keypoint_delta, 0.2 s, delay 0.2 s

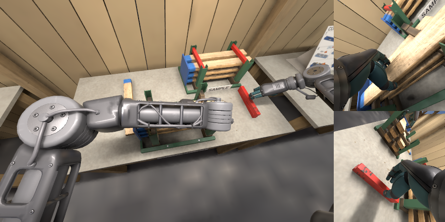R 526 525 403, -3 94 33, -99 0 -11, 31, tips 15 24 124, 24 70 125, 6 70 125, -10 40 66. L 70 455 232, -31 95 -6, 17 -1 -99, 50, tips 16 -13 124, 24 -79 125, 6 -79 125, -10 -43 56. Base. Head -10 60. Camera 605, 0 87 50, 100 0 0

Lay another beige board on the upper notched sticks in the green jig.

R500500500495499500504499501t500499500i500500500m500500500r500501500 L497500498502501489496500515t499507500i499492500m501492500r500502503 B500500500
